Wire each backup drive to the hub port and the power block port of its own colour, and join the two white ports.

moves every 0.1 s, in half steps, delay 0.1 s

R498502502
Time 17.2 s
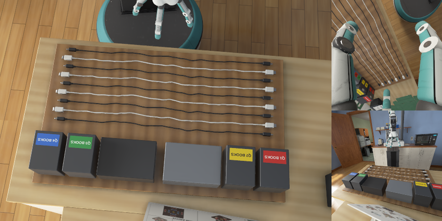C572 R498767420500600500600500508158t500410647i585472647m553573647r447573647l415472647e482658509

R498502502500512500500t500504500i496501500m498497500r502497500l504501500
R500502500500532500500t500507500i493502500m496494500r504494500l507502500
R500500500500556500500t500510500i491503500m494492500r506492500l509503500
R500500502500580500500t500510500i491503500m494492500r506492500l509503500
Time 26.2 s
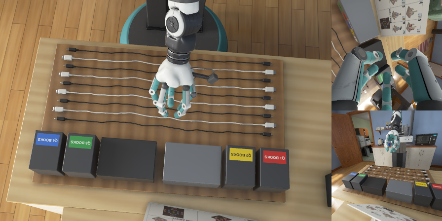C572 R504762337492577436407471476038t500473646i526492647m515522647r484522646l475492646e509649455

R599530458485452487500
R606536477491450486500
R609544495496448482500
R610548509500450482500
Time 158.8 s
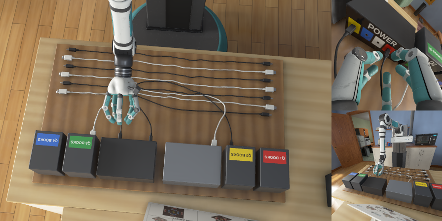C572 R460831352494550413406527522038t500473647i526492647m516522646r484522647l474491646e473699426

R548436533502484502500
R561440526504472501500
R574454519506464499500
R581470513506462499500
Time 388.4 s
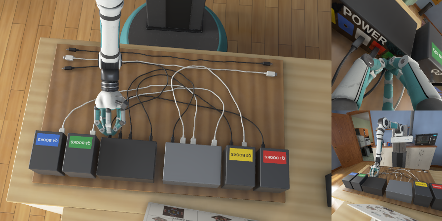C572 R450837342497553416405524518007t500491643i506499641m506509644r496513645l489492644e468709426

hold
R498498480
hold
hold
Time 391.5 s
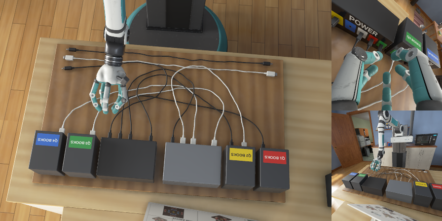C572 R449820360483555418409524535037t500473646i526492646m516521646r484522646l474491646e471688432

R485490544504536499500
R483494545505536497500
R483496543503538497500
R483496543503538497500
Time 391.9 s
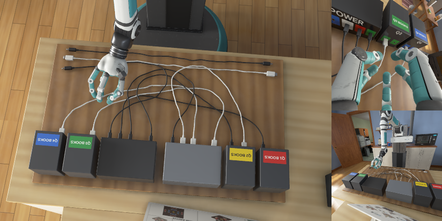C572 R445818369463558427422523558038t500473646i526492646m516521646r484522646l474492646e476682432

R483498545503536497500
R481498543503536497500
R483502545503536497500
R483500543503536497500
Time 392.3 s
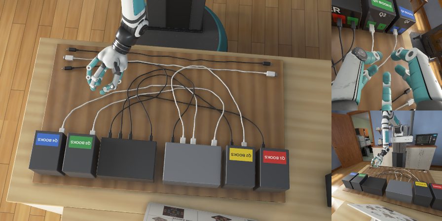C572 R441817379446560441441524578038t500473646i526492646m516521646r484522646l474492646e481679432

R481500543503536497500
R481502543503538497500
R481504543503538495500
R480504541501536496500
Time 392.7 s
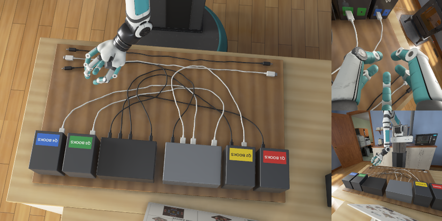C572 R437817389434563459465523591038t500473646i526492646m516521646r484522646l474492646e484678432

R478504541501536496500
R479508543501536496500
R478510541501536496500
R478514540501536496500
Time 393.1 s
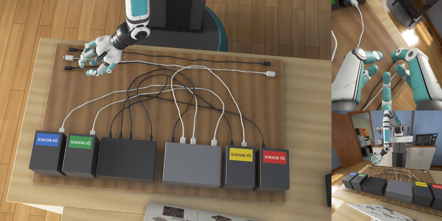C572 R432818398428566478491523597038t500473646i526492646m516521646r484522646l474492646e484678432

R477522536501536496500
R476530532501536496500
R478540521502528498500
R480548510500518498500
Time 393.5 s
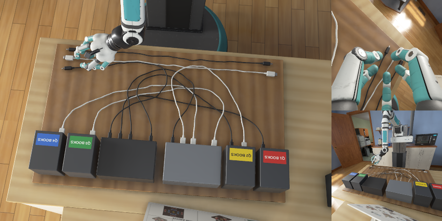C572 R428821405427568495514522596038t500473646i526492646m516521646r484522646l474492646e481681430

R485544505500510500500
R488534503500504500500
R494520501
R498508502
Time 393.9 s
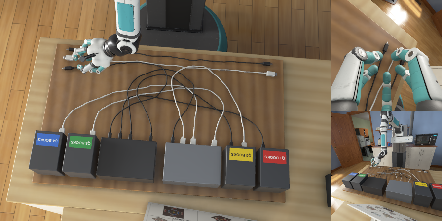C572 R424831407428569505527522594038t500473646i526492646m516521646r484522646l474492646e478690427

hold
hold
R486504501500496500500
R470508502498492500500
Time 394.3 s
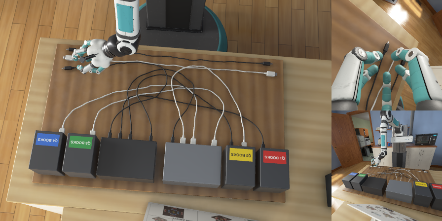C572 R423832408428569504526522594038t500473646i526492646m516521646r484522646l474492646e478690427

R454514504498486498500
R446518505498484498500
R448522505500486500500
R458526503500492500500
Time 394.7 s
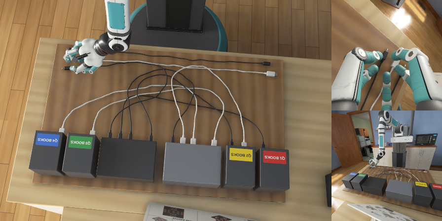C572 R415834408428570497518522596038t500473646i526492646m516521646r484522646l474491646e470692430

R472530502
R484532501498498500500
R492530502
R496522501
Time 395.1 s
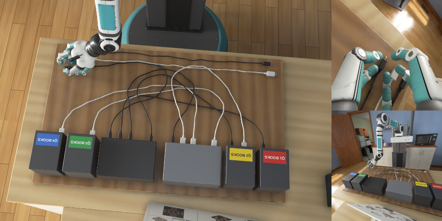C572 R408840408428569495515523596038t500473646i526492646m516521646r484522646l474491646e465698431

R498510500
hold
Rr498501501l498500501
hold
R500504502t500501500i499500500m499499500r499500501l499501501
R500506502t500505500i496501500m497496500r501497501l503502501
R498508502t500508500i492502500m495493500r503494501l506503501
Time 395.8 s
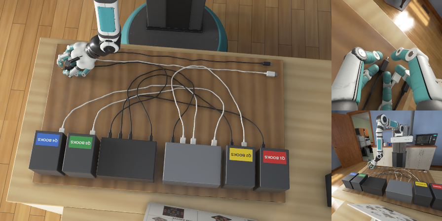C572 R407843408428569494514523596036t500473646i526492646m515521646r486521646l476491646e464700431

R498508502t500510500i490503500m494492500r504492500l508504500
R500508502t500506500i493502500m497496500r502495500l504502500
R500508502t500501498i497501497m498497497r501497497l503502497
Rt500504495i492503493m495493493r504491493l508505493
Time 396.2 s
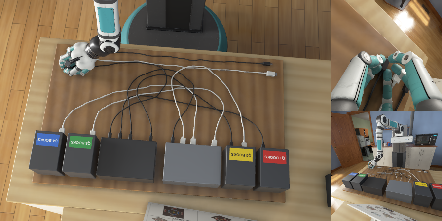C572 R407844408428569494514523596019t500483647i517494647m510514647r491516647l483492647e464701431

R498506502t500509493i487504489m491488489r507486489l514508489
Ri488504492l514508491
Rt500505497i493503496m495493495l511508493
Rt500503498i496502498m496495497r503489494l509508494
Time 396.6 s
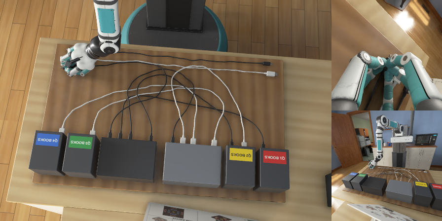C572 R407845408428569494514523596008t500488642i509496640m506508640r495514642l488492642e463702430

Ri495503497m496494496r504488494l510508493
Rt500504498r504488493
Ri494503496
hold
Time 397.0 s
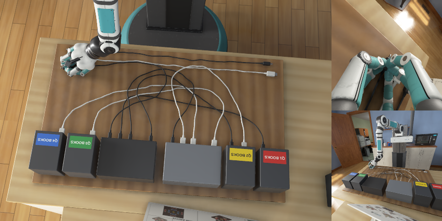C572 R407845408428569494514523596008t500488642i509496640m506508640r496514643l488492642e463702430

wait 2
R500498502t500502498i496502497m497496497r503490494l508507494
Rt500495501i504500502m502503501r498497499l500504499
R500496500t500488504i513497505m508511505r492506503l490500503
R500496500t500487505i516496506m510514506r490508504l487499504
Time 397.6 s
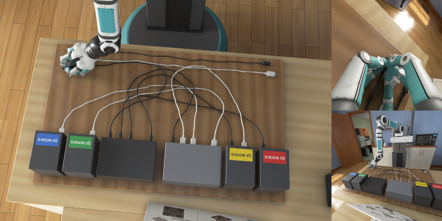C572 R407844408428569494514523596010t500486642i510496640m506508641r495514643l488492643e463702430

Rr490508504l487500504
R502500502r491506502l489500502
R503500503r492505502l490500502
R503498503t500499500r492505502l491500502
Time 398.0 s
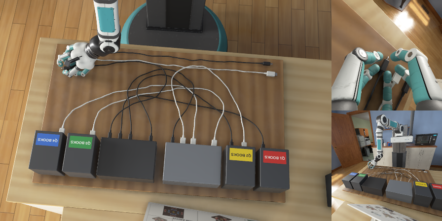C572 R407843408428569494514523596035t500474647i525492646m516521646r487520646l477492646e464701431

R502488502r493504502
R504476501l494500502
R515470501r499501500l500500501
R527472502r504498499l504500499
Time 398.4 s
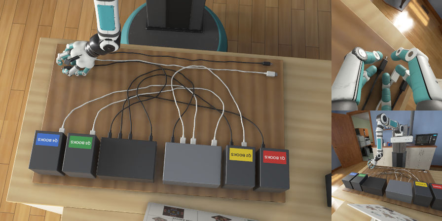C572 R407840408428569494514523596041t500473647i526492646m516522646r480524648l469492647e464698431

R537480502l505500499
R542488503l504500499
R537492502
R527496502r501499500
